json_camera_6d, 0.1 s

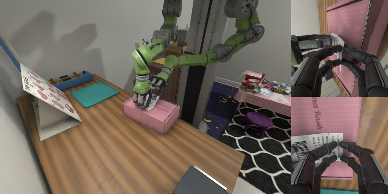R -12 42 696, 1 83 55, -58 46 -67, 3, tips 19 -12 146, 18 7 145, -18 9 146, -18 -14 147. L 42 -11 752, -49 82 -28, 32 47 82, 0, tips 19 12 144, 18 -1 141, -18 -3 141, -18 10 144. Base. Camera 1287, -1 -84 -54
{"right": {"position": [-0.012, 0.042, 0.696], "rotation": [0.814, 0.314, -0.489, -0.581, 0.457, -0.674], "gripper": 0.003, "thumb": [0.019, -0.012, 0.146], "index": [0.018, 0.007, 0.145], "middle": [-0.018, 0.009, 0.146], "ring": [-0.018, -0.014, 0.147]}, "left": {"position": [0.042, -0.011, 0.752], "rotation": [-0.810, -0.314, 0.496, 0.320, 0.472, 0.822], "gripper": 0.000, "thumb": [0.019, 0.012, 0.144], "index": [0.018, -0.001, 0.141], "middle": [-0.018, -0.003, 0.141], "ring": [-0.018, 0.010, 0.144]}, "base": [0.000, 0.000, 0.000]}

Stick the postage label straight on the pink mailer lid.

{"right": {"position": [-0.014, 0.042, 0.692], "rotation": [0.813, 0.312, -0.492, -0.583, 0.445, -0.680], "gripper": 0.009, "thumb": [0.019, -0.011, 0.146], "index": [0.018, 0.014, 0.148], "middle": [-0.018, 0.014, 0.148], "ring": [-0.018, -0.011, 0.147]}, "left": {"position": [0.054, -0.024, 0.766], "rotation": [-0.810, -0.317, 0.494, 0.364, 0.389, 0.846], "gripper": 0.000, "thumb": [0.019, 0.009, 0.144], "index": [0.018, -0.001, 0.143], "middle": [-0.018, -0.002, 0.142], "ring": [-0.018, 0.007, 0.143]}, "base": [0.000, 0.000, 0.000]}
